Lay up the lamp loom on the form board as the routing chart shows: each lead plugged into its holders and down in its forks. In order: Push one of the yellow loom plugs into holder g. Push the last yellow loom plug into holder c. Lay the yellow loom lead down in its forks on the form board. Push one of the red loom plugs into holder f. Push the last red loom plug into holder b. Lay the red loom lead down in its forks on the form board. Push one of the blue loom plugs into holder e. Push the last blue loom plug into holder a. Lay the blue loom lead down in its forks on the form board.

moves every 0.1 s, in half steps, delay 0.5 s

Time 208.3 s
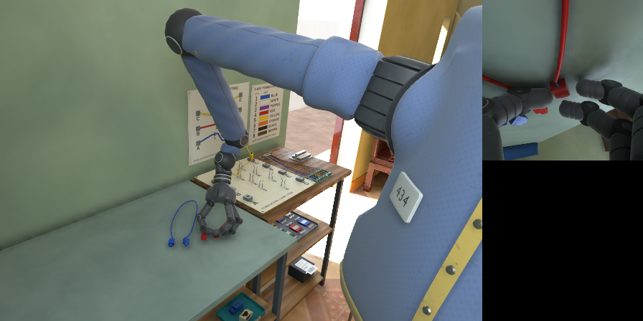C523 R488670482494577437592479466015t500477658i515525659m485505660e467509480

Rm500498500
hold
Rt500502500i500494500m500498500
R501498498500500500500t500503500i500493500
Rm500498500
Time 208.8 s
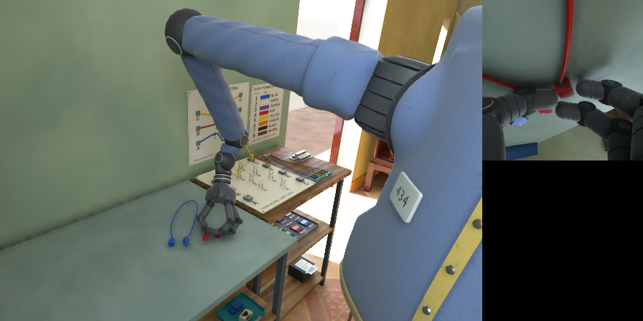C523 R488670481495577437592479466006t500484655i515524658m485502657e467510480

Rt500503500i500494500m500497500
Rt500504499i500494499m500497499
hold
R504500498t500503499m500499499
R506500497i500495500m500499500
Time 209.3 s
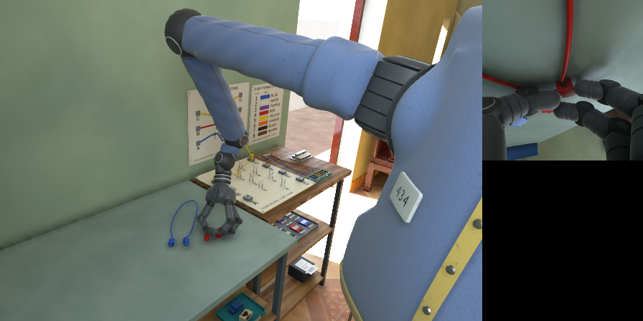C523 R488670482495578437591478466002t500486656i515521658m485500657e467509480

R511500497t500502500i500496500m500500501
R515502497500500496500t500502500i500497500
R518504497498500492500t500502500
R514506496498500487500m500500499
R511508497498500487500t500502500
R508510498499502490500m500501500
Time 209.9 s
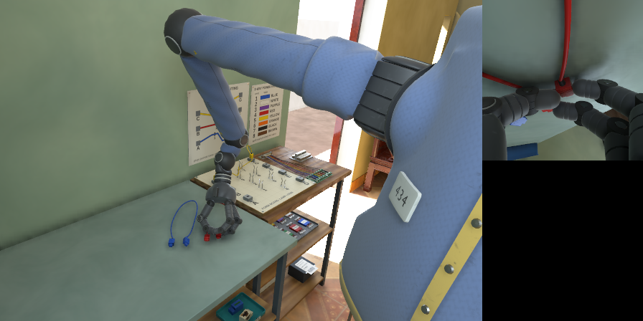C523 R488669481495577437592478466002t500485657i515520659m485499658e467509480

hold
hold
R505506499499500497500m500499500
R501500498500500500500t500504498i500495498m500498498
R501488498t500506498i500494498m500496498
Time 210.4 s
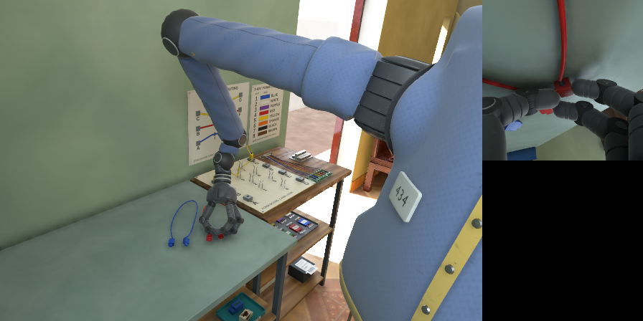C523 R490669481500577437590472467002t500485657i515519660m485500659e465510478

R503474502498500499500t500506497i500493498
R508454514506498506500
R515442530514496515500t500503498i500495498m500499499
R526438552525492526500t500502499i500496499m500501500
R534444570534488533500
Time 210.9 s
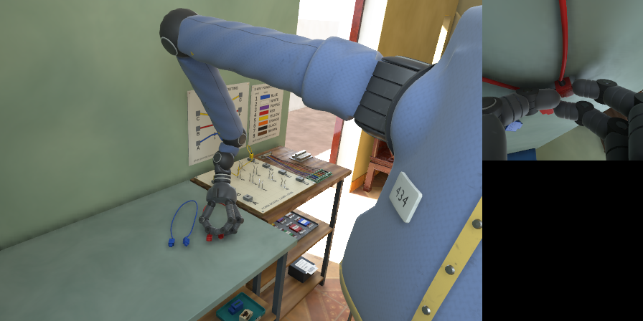C523 R490669481499578438590474466002t500486657i515520660m485500658e464509477

R536450583540486534500t500503498i500495498m500500499
R537458588544484532500t500504498m500498499
R539464589543484529500i500494498
R539470589544484528500t500505497i500494497
R537478593543484525500t500506496i500493497m500497498
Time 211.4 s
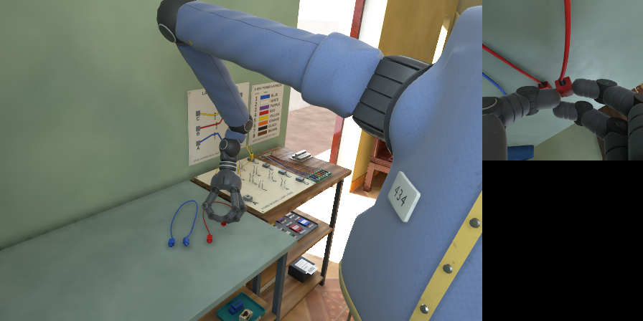C523 R494657491491586449594491468001t500486658i515520660m485500659e464497474

R538486595545486521500e540504546
R539492596545486519500t500506497
R539494596546486517500
R538496598544488516500
R538496598545488514500
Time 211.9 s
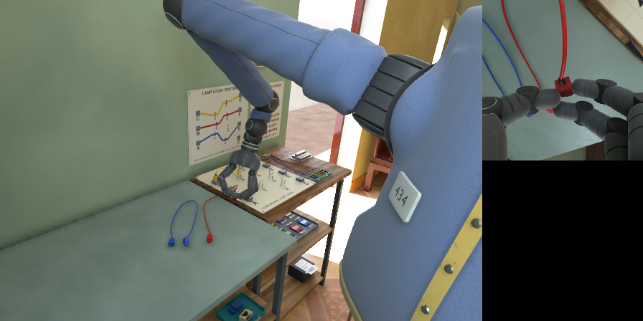C523 R503647516471594482595527488001t500486658i515520660m485499658e470492478

R537498597542490510500
R537500597541492509500
R537504597537492507500
R538506598534494505500
R537508600529496505500
